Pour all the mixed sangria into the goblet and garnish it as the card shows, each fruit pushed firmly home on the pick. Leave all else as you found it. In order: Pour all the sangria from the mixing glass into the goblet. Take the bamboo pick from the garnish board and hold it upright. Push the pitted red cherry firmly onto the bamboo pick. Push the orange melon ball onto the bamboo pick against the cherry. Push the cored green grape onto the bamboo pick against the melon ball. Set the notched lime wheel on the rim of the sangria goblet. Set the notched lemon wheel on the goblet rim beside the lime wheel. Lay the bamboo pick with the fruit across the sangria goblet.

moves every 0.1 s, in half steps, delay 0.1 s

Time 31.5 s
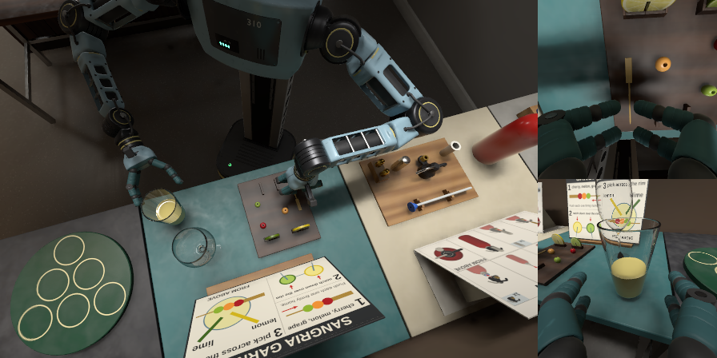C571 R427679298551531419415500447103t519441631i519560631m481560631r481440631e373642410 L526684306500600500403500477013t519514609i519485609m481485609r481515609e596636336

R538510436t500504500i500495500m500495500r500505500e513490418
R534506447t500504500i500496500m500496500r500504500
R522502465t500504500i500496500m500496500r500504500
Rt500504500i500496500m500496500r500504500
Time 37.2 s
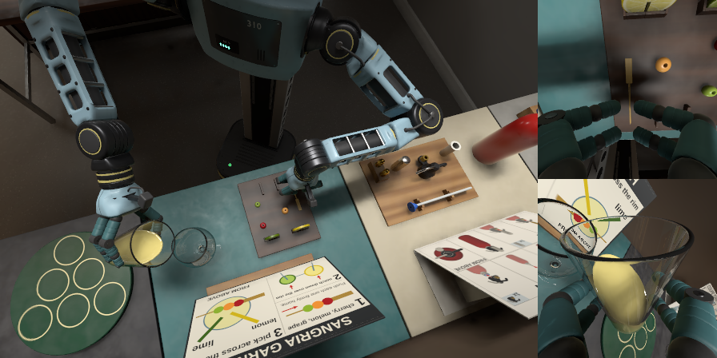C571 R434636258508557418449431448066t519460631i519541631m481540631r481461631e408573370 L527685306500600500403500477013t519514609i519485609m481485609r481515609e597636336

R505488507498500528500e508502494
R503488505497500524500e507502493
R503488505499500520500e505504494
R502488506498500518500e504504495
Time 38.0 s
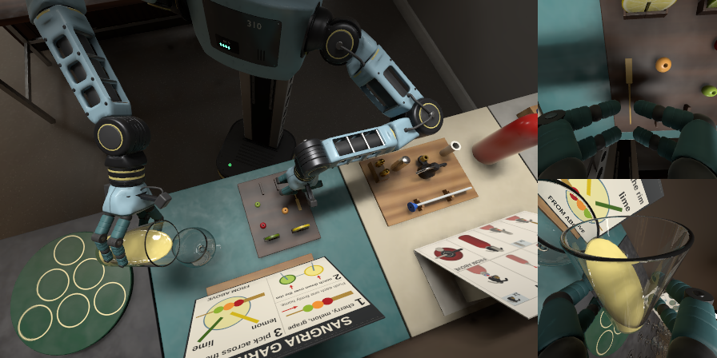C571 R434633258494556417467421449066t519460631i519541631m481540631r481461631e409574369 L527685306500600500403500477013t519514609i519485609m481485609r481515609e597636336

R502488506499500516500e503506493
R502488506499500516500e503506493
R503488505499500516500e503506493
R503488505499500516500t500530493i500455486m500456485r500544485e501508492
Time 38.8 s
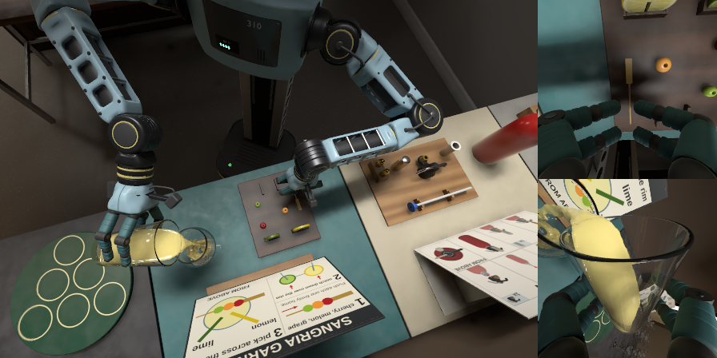C571 R435631258485554417481416449065t519460631i519541631m481540631r481461631e409575368 L527685306500600500403500477013t519514609i519485609m481485609r481515609e597636336

R503486505499500516500e504506492
R503486505499500516500e503508490
R503488505499500516500e503508490
R506488505499500516500e503510490
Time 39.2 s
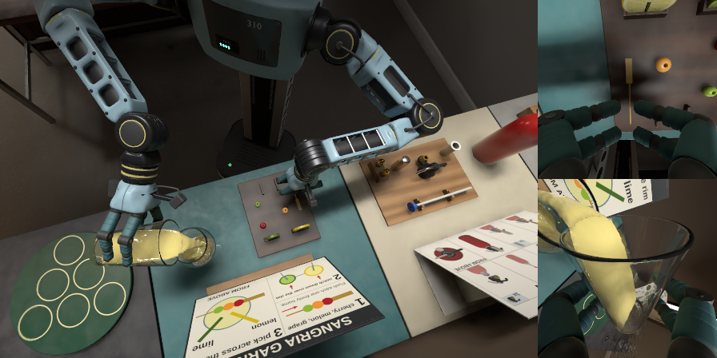C571 R436629258480552417488414450065t519460631i519541631m481540631r481461631e410576367 L527685306500600500403500477013t519514609i519485609m481485609r481515609e597636336

R506488505499500516500
R506488505499500516500
R506488505499500516500
R506488505499500516500
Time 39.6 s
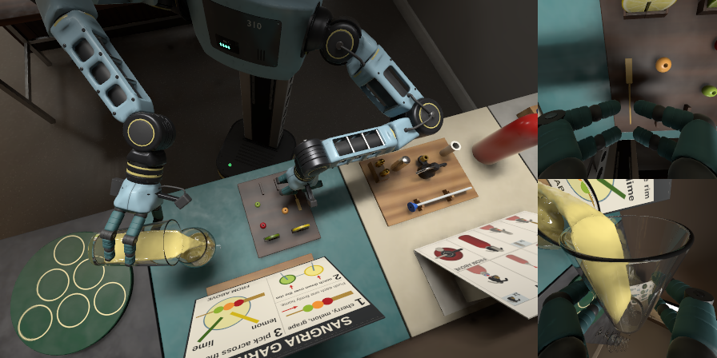C571 R437628258476550417495414450065t519460631i519541631m481540631r481461631e411576366 L527685306500600500403500477013t519514609i519485609m481485609r481515609e597636336

R505488504499500516500
R505486504499500516500
R508486504500500517500
R508486504500500517500 L500498503
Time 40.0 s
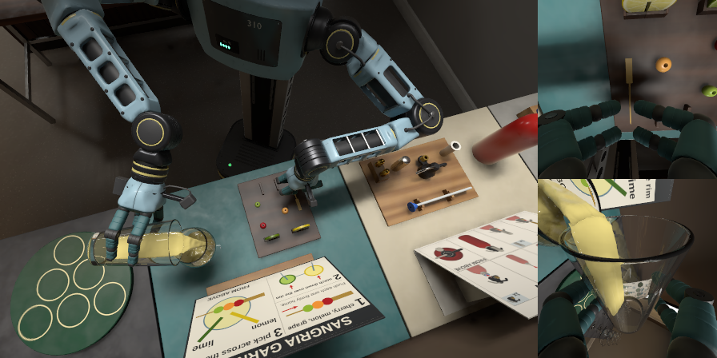C571 R438626258472547416503413450065t519460631i519541631m481540631r481461631e414575366 L527685306500600500403500477013t519514609i519485609m481485609r481515609e597636336

R509486506499500520500
R511484505498500521500
R511480505497500524500
R513480505498500528500
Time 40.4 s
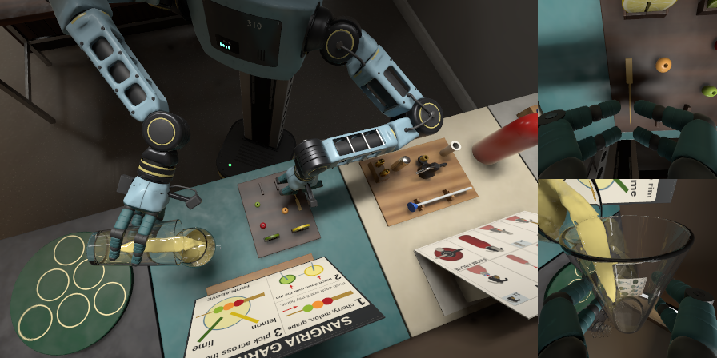C571 R440624258467543416513414451065t519460631i519541631m481540631r481461631e418574365 L527685306500600500403500477013t519514609i519485609m481485609r481515609e597636336

R515480504499500530500
R518480505499500530500e526506489
R518480505499500530500e520512486
R516482506498500528500
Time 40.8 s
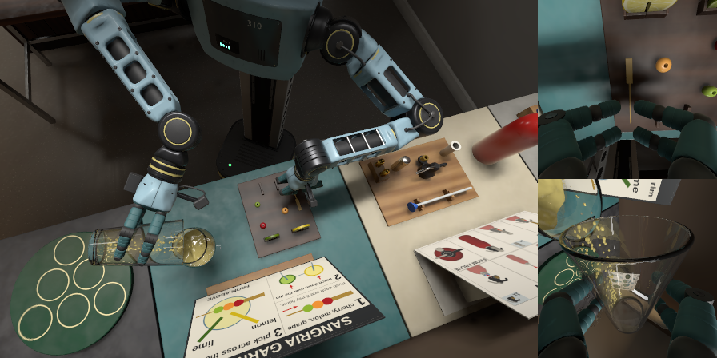C571 R442621259460537416527417451065t519460631i519541631m481540631r481461631e422574364 L527685306500600500403500477013t519514609i519485609m481485609r481515609e597636336

R513484505498500526500
R513486505498500521500
R511490505499500516500
hold
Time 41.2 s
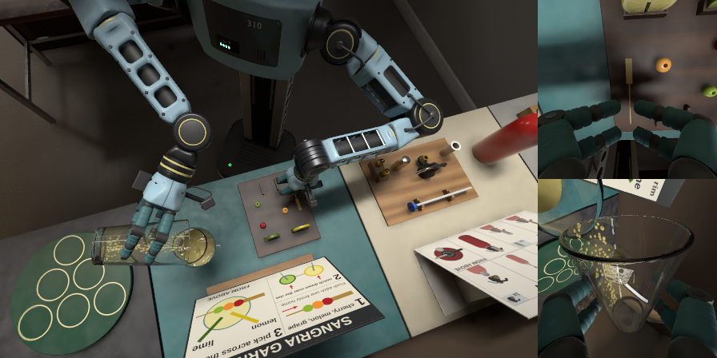C571 R444619259456531416537421451065t519460631i519541631m481540631r481461631e426574363 L527685306500600500403500477013t519514609i519485609m481485609r481515609e597636336

hold
R498496504
hold
hold
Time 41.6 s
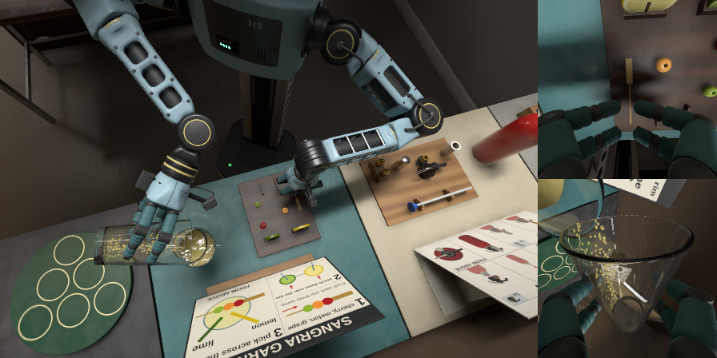C571 R444619259455530416538421451065t519460631i519541631m481540631r481461631e426574363 L527685306500600500403500477013t519514609i519485609m481485609r481515609e597636336

hold
hold
hold
hold
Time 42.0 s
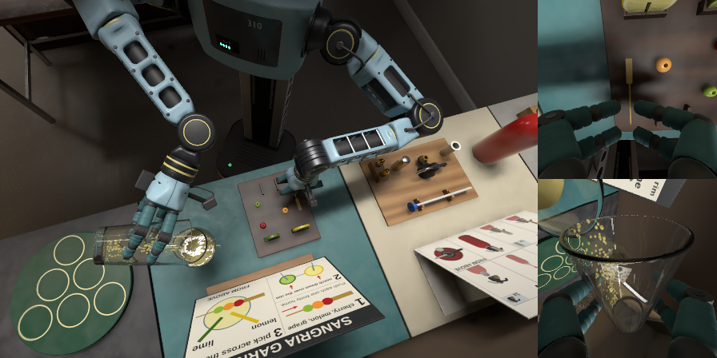C571 R445619259455530416538421451065t519460631i519541631m481540631r481461631e426574363 L527685306500600500403500477013t519514609i519485609m481485609r481515609e597636336

hold
hold
hold
hold
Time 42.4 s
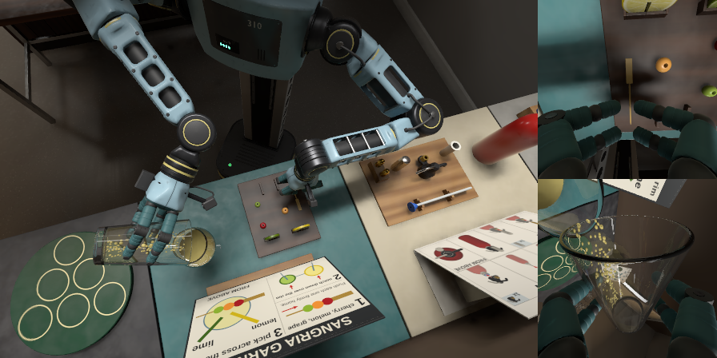C571 R444619259455530416538421451065t519460631i519541631m481540631r481461631e426574363 L527685306500600500403500477013t519514609i519485609m481485609r481515609e597636336

R493502505500500493500
R486508505500500483500
R479516505501500467500
R473522504501500456500
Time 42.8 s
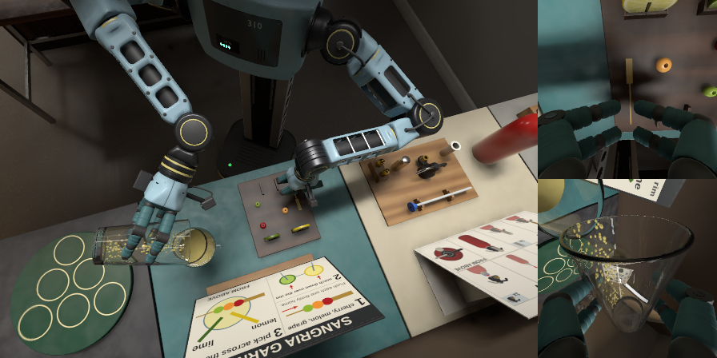C571 R443621259458534416532419451065t519460631i519541631m481540631r481461631e424575363 L527685306500600500403500477013t519514609i519485609m481485609r481515609e597636336

R468526503502500447500
R465528503501500443500
R468530503502500440500
R471530504502500437500
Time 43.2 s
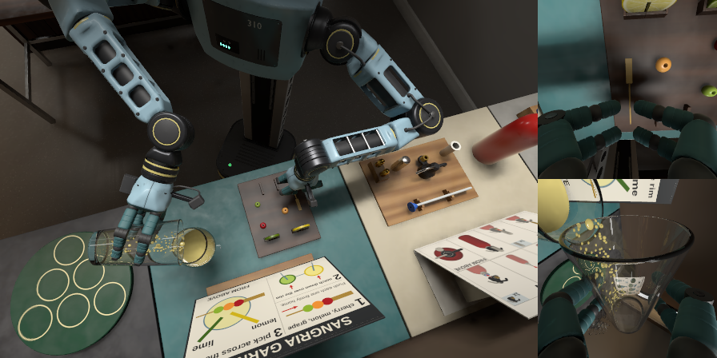C571 R439626258470545416507413450065t519460631i519541631m481540631r481461631e413577365 L527685306500600500403500477013t519514609i519485609m481485609r481515609e597636336

R473530504502500437500
R478526503502500437500
R481526504502500440500
R483526504502500440500
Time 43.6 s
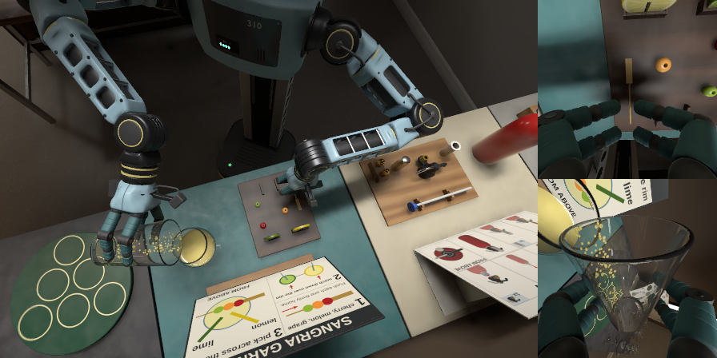C571 R436631258487554417478417449065t519460631i519541631m481540631r481461631e402582367 L527685306500600500403500477013t519514609i519485609m481485609r481515609e597636336

R483526504501500438500
R485526503502500437500
R483524504502500437500
R485520503501498438500
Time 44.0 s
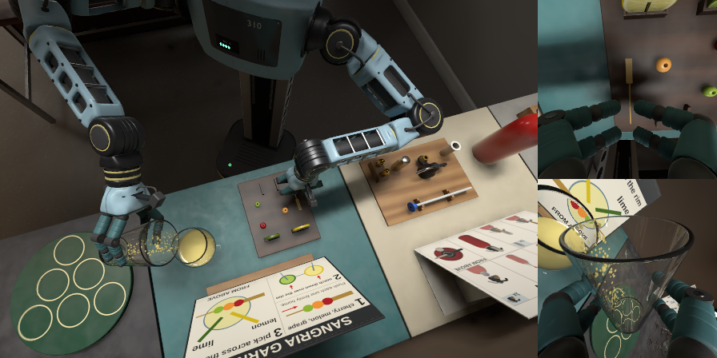C571 R434636258506557418451430448065t519460631i519541631m481540631r481461631e394589369 L527685306500600500403500477013t519514609i519485609m481485609r481515609e597636336

R485518503501500438500
R486518505502500440500e464544515
R487520506502500440500e467544516
R488526511502500440500e467552516
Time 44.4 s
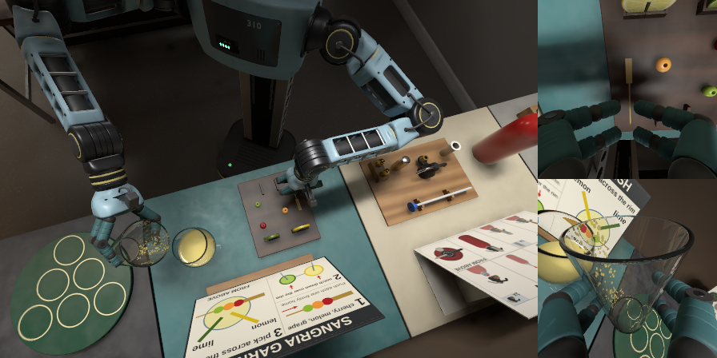C571 R432639258524553419431450447065t519460631i519541631m481540631r481461631e387596372 L526685306500600500403500477013t519514609i519485609m481485609r481515609e597636336

R491544533500500441500e460556526
R497566561500500444500
R504586585500500448500
R511598602501498453500
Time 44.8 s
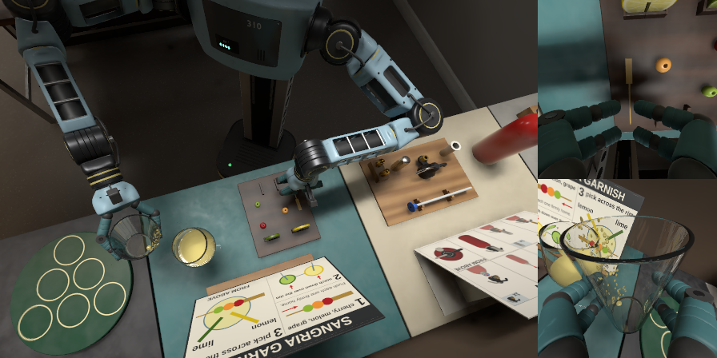C571 R431648265539543419419474448065t519460631i519541631m481540631r481461631e380605378 L527685306500600500403500477013t519514609i519485609m481485609r481515609e597636336

R516604609503498456500
R514606607503498459500
R512606590501500467500
R510602569500500476500
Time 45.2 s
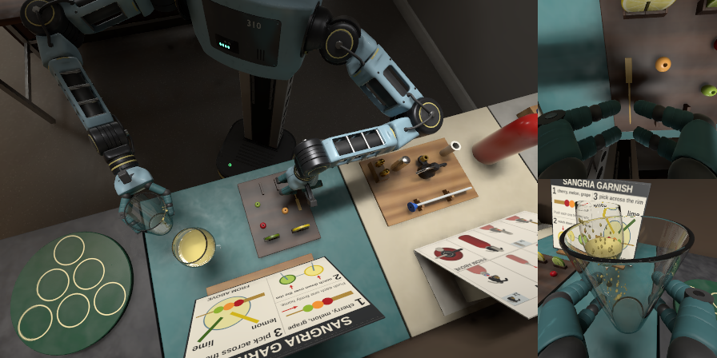C571 R433664280548534419415494447065t519460631i519541631m481540631r481461631e373625391 L526685306500600500403500477013t519514609i519485609m481485609r481515609e597636336

R508594546501500484500
R505580528
R503560515
R503540508
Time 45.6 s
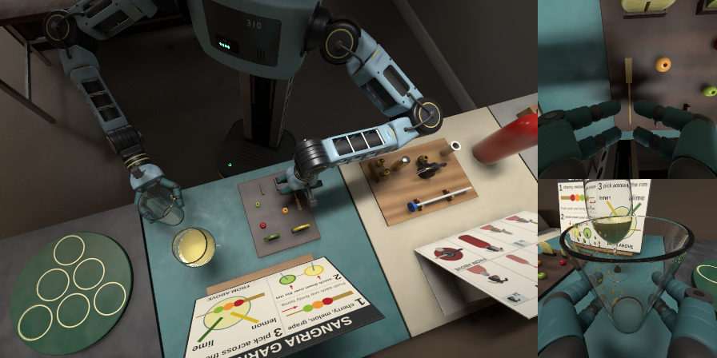C571 R434678286550531419415500447065t519460631i519541631m481540631r481461631e374636395 L526685306500600500403500477013t519514609i519485609m481485609r481515609e597636336

R501522504
hold
hold
R501502504500500500500
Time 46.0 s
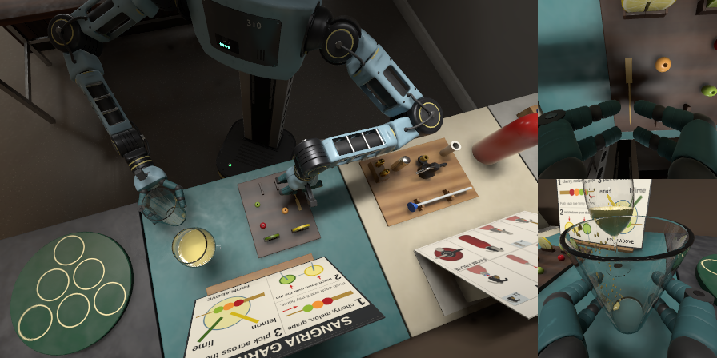C571 R434680286550531419415500447065t519460631i519541631m481540631r481461631e374637395 L527685306500600500403500477013t519514609i519485609m481485609r481515609e597636336

hold
hold
hold
hold
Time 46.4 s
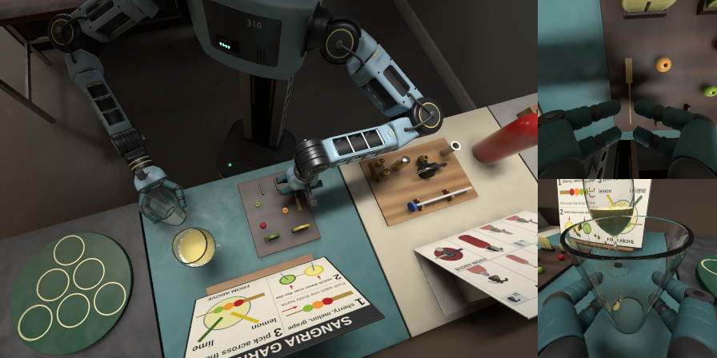C571 R434680286550531419415500447065t519460631i519541631m481540631r481461631e374637395 L526685306500600500403500477013t519514609i519485609m481485609r481515609e597636336

hold
hold
hold
hold
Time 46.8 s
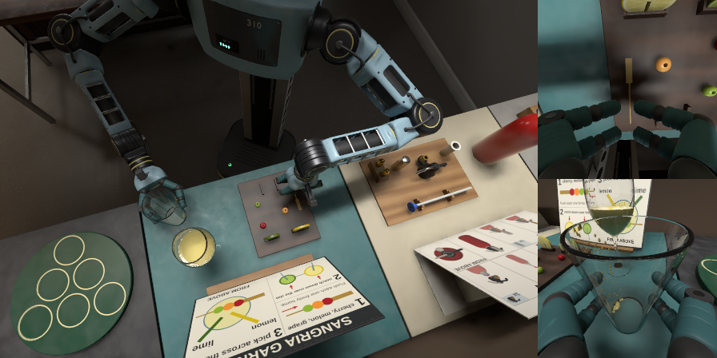C571 R434680286550531419415500447065t519460631i519541631m481540631r481461631e374637395 L526685306500600500403500477013t519514609i519485609m481485609r481515609e597636336

hold
hold
hold
hold
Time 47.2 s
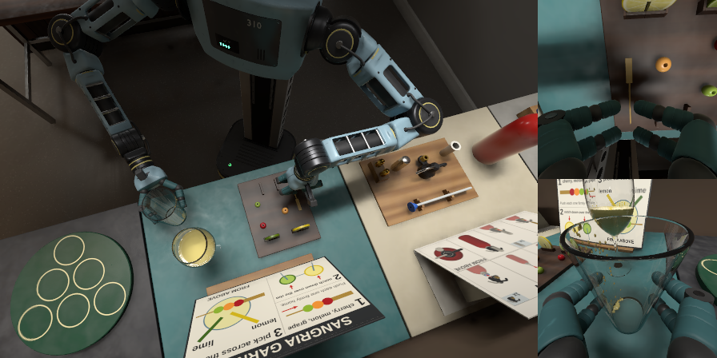C571 R434680286550531419415500447065t519460631i519541631m481540631r481461631e374637395 L526685306500600500403500477013t519514609i519485609m481485609r481515609e597636336

hold
hold
hold
R500502503t500527494i500459489m500459488r500540487
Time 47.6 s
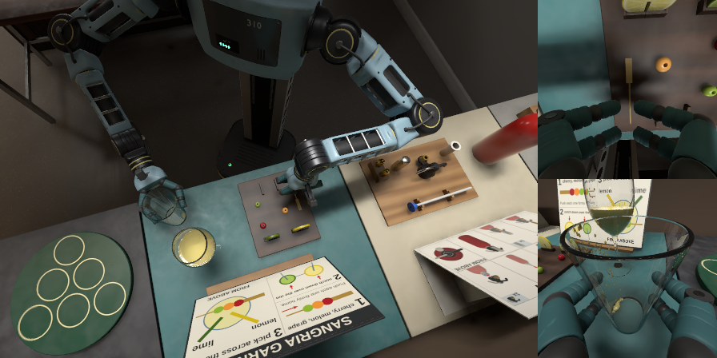C571 R434680286550531419415500447065t519460631i519541631m481540631r481461631e374637395 L526685306500600500403500477013t519514609i519485609m481485609r481515609e597636336

Rt500513499i500481498m500481498r500519498
Rt500499500i500501500m500501500r500499500
Rt500498500i500503500m500503500r500498500
Rt500496500i500504500m500504500r500496500
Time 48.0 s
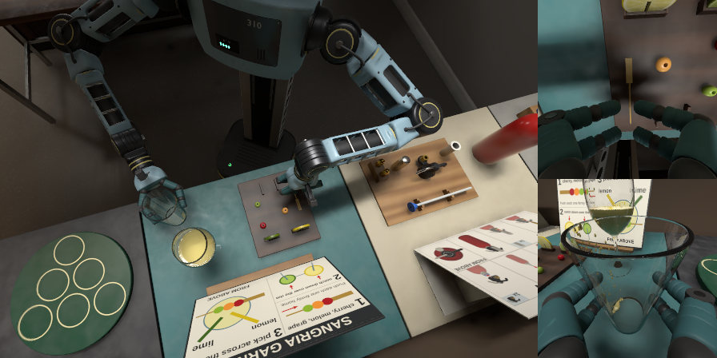C571 R434681286550531419415500447071t519458631i519544631m481542631r481459631e374637395 L527685306500600500403500477013t519514609i519485609m481485609r481515609e597636336

Rt500488500i500511500m500512500r500487500
Rt500486500i500513500m500512500r500486500
Rt500491500i500508500m500509500r500490500
Rt500498500i500502500
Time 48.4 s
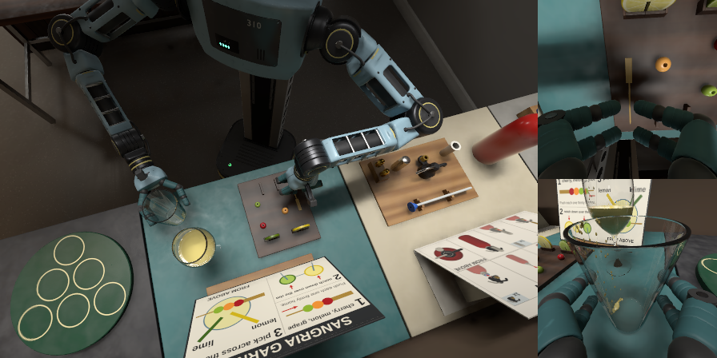C571 R434681286550531419415500447094t519445631i519555631m481553631r481447632e374637395 L526685306500600500403500477013t519514609i519485609m481485609r481515609e597636336

hold
hold
R495498513 L500512503
R485494530 L497528502
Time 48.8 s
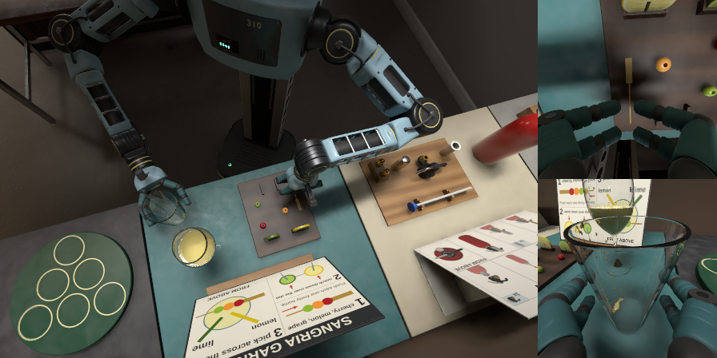C571 R434681286550531419415500447093t519446631i519554631m481554631r481446632e374637395 L526685306500600500403500477013t519514609i519485609m481485609r481515609e597636336

R471490550 L495544503
R461486566 L492552503
R456474573 L493548505
R456458573 L495538503500502500500
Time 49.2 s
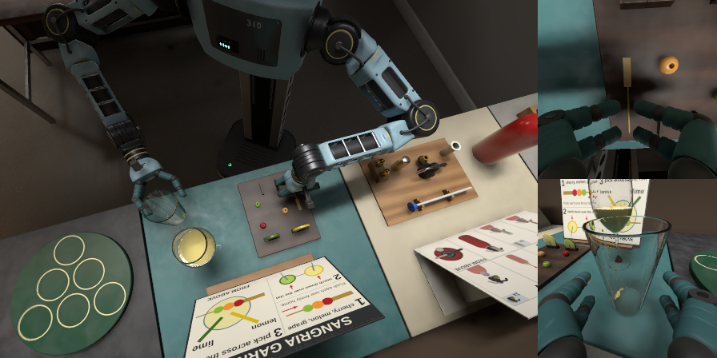C571 R428679295550531419415500447093t519446631i519554631m481554631r481446632e370633404 L525692306500600500403500476013t519514609i519485609m481485609r481515609e596639337

R463450563 L500528503
R474450550 L500522503
R484462533 L501516502
hold
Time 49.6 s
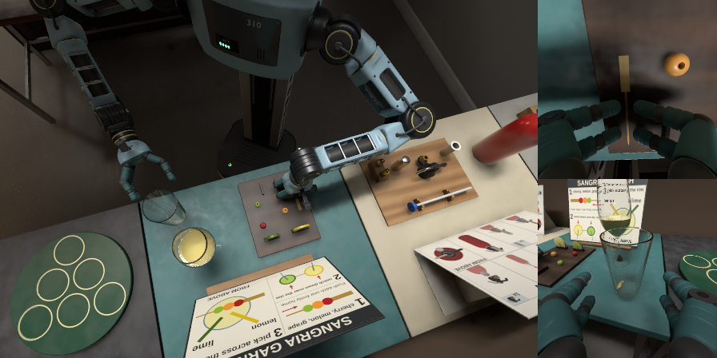C571 R423672303550531419415500447093t519446631i519554631m481554631r481446632e367623412 L525696306500600500403500477013t519514609i519485609m481485609r481515609e595640337

hold
hold
hold
hold
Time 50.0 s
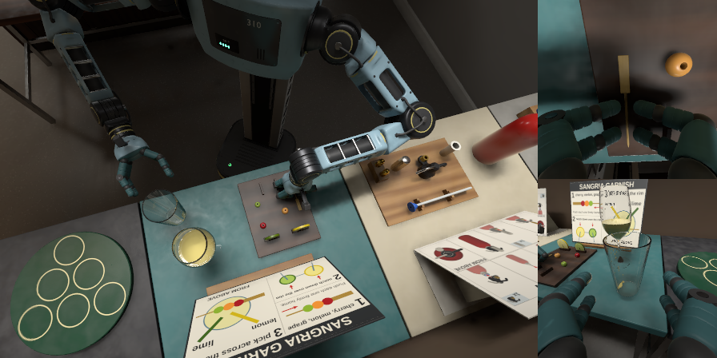C571 R423670304550531419415500447093t519446631i519554631m481554631r481446632e367622413 L525697306500600500403500477013t519514609i519485609m481485609r481515609e595640337

hold
Lt500501501
R503498500
R504500499 Li500501501r500500501
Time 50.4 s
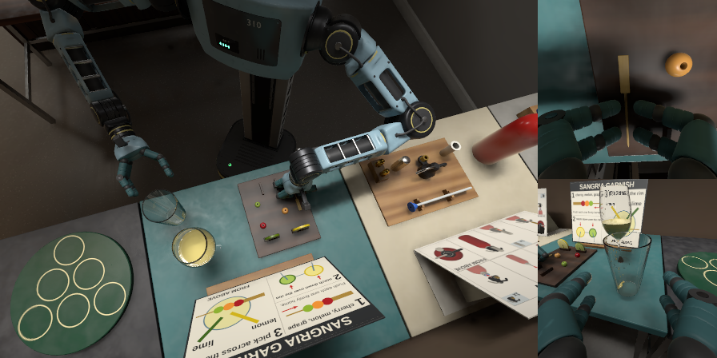C571 R423670304550531419415500447093t519446631i519554631m481554631r481446632e367622412 L525697306500600500403500477013t519514609i519485609m481485609r481515609e595640337

Lm500500501
hold
hold
Rt500503500i500497500m500498500r500501500 Lt500498500i500503500m500502500r500498500
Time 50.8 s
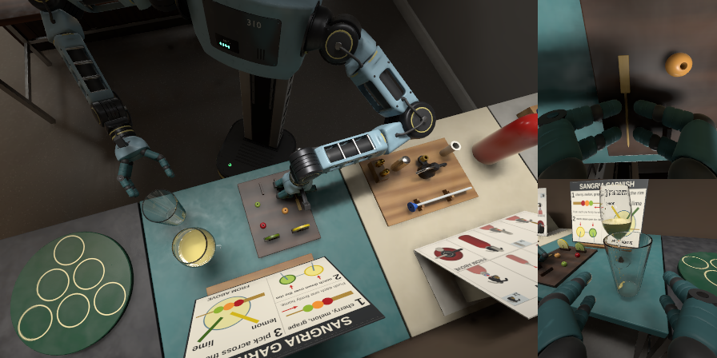C571 R423671304550531419415500447093t519446631i519554631m481554631r481446632e367622412 L525697306500600500403500477012t519514609i519486609m481486609r481515609e595640337

Rt500513500i500488500m500489500r500511500 Lt500495500i500505500m500505500r500495500
Ri500488500 Li500505500
Rt500512500i500488500m500489500r500510500 Lt500495500i500505500m500505500r500495500
R501498502t500512500i500488500m500489499r500510499 Lt500495500i500505500m500505500r500495500
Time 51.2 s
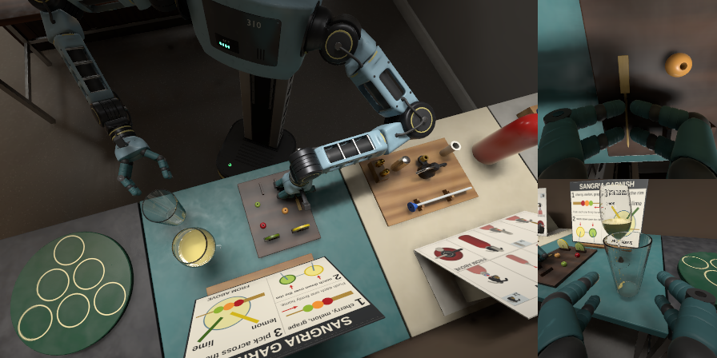C571 R423671304550531419415500447069t519458631i519543631m481544631r481455632e367622412 L525697306500600500403500477002t519509609i519491609m481490609r481510609e595640337

Rt500512500i500488500m500489499r500510499 Lt500495500i500505500m500505500r500495500
Rt500512500i500488500m500488500r500511500 Lt500499500i500501500m500501500r500499500
Rt500505500i500490500m500488500r500512500 Lt500498499i500504498m500503498r500497498
Rt500504500i500495500m500495500r500505500 Lt500496497i500507495m500506495r500494495
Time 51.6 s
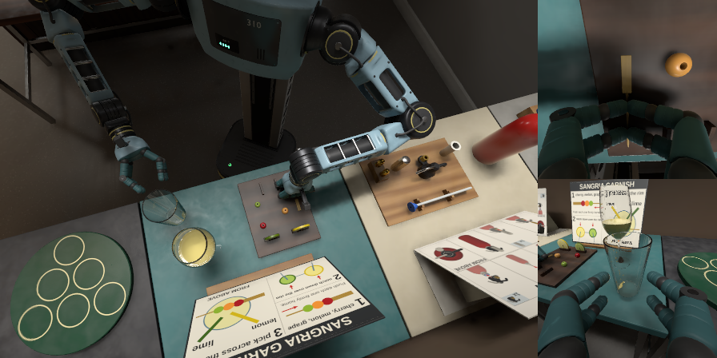C571 R423671304550531419415500447043t519472631i519530631m481531631r481467631e367622412 L525697306500600500403500477000t519506609i519494609m481493609r481507609e595640337

Ri500496500m500495500r500505500 Lt500495496i500509494m500508494r500492494
Rt500502499i500497499r500503499 Lt500497498i500505497m500506496r500494496
Rt500501500i500498500m500499500r500501500 Li500506496r500494496
Rt500503499i500495499m500496499r500504499 Lt500496498m500506496
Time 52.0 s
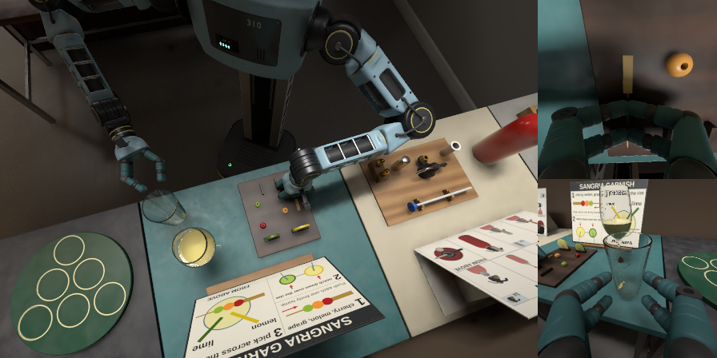C571 R423671304550531419415500447037t519474631i519527631m481527631r481471631e367622412 L525697306500600500403500477000t519505608i519495608m481494608r481506608e595640337

Rt500500501i500500501m500499500r500501500 Lt500496497i500507495r500493495
Ri500501500r500502500
hold
hold
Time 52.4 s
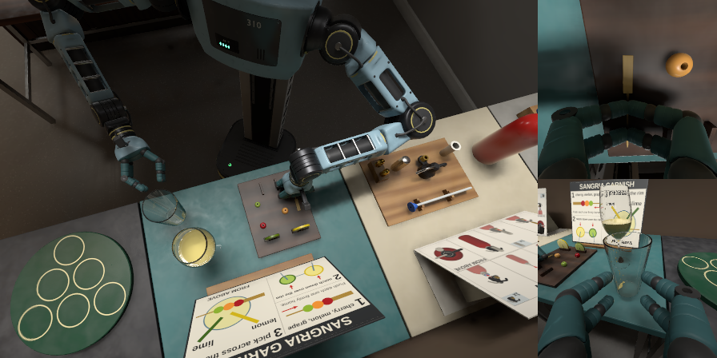C571 R423671304550531419415500447037t519474631i519526631m481526631r481473631e367622412 L525697306500600500403500477000t519505608i519495608m481494608r481506608e595640337

hold
hold
hold
hold
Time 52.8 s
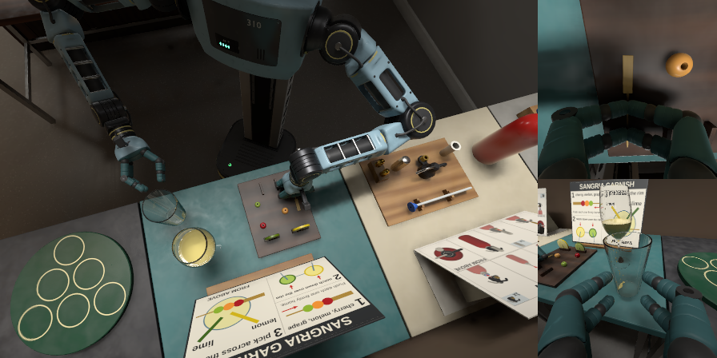C571 R423671304550531419415500447037t519474632i519527631m481526631r481474631e367622412 L525697306500600500403500477000t519505608i519495608m481494608r481506608e595640337

L501496502
L503490500
L504482502
L504476502
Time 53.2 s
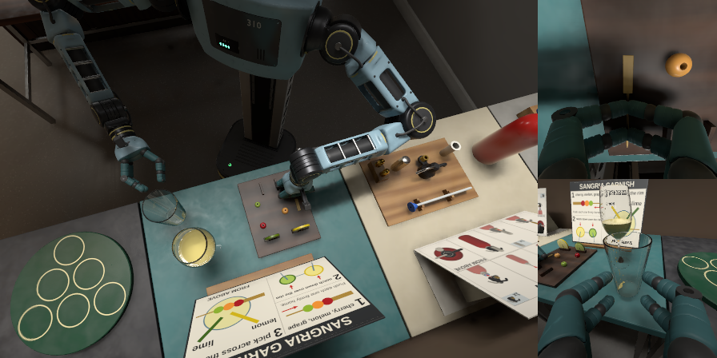C571 R423671304550531419415500447037t519474632i519527631m481526631r481474631e367622412 L525696306500600500403500477000t519505608i519495608m481494608r481506608e595640337

L504466502
L503458500
L496442501500496500500
L487426499500490500500
